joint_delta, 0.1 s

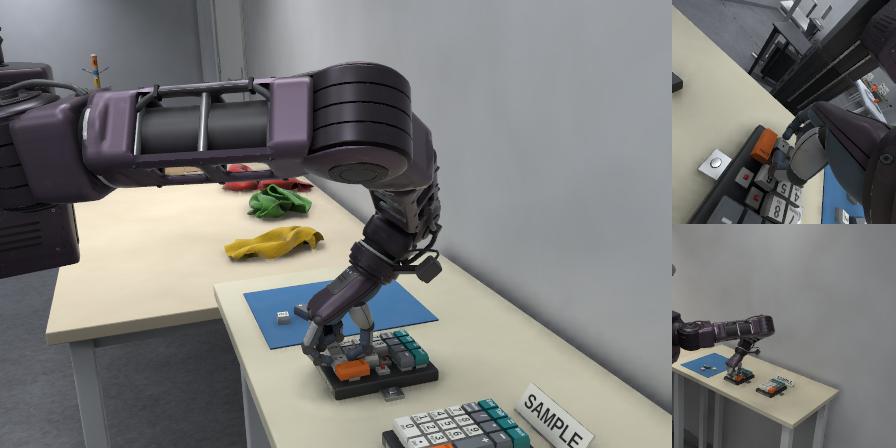R joints 100 46 -129 99 126 -78 -129, 368 -210 25, 0 0 -100, -97 25 0, 12, tips 15 22 90, 15 55 92, 5 38 53, -8 35 47, -19 35 43. Torso joints 671. Base. Camera -20 -859 428, 50 82 -29, 85 -53 -4

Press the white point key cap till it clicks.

R505502501504496502503502t500498500i500500500m500500500r500500500l500500500 B500500500
